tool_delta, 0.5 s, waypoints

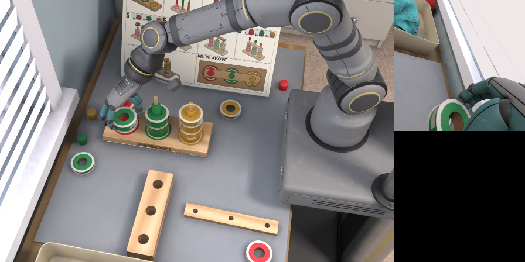R -147 902 647, -1 100 0, -86 -1 -51, 51, tips 13 7 105, 20 71 106, 6 71 106. Base. Camera 1848, 1 83 56, 100 -2 0

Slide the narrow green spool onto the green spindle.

R473408483501501500485t500513499i500495500m500492499 B500500500
